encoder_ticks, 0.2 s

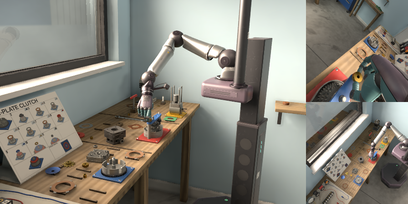R joints 1 74 57 100 141 -28 124, 326 379 103, -2 -1 -100, -46 89 0, 13, tips 17 27 106, 17 66 108, 6 45 63, -10 43 56, -22 42 51. Torso joints 814. Base. Camera -559 1616 618, 55 -79 -26, -82 -57 1
2059,2888,2701,3187,3650,1735,3458,13,17,27,106,17,66,108,6,45,63,-10,43,56,-22,42,51,814,0,0,2048

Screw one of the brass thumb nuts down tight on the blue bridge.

2057,2888,2700,3184,3648,1736,3458,19,17,22,107,17,71,107,6,44,64,-10,42,57,-22,42,51,814,0,0,2048
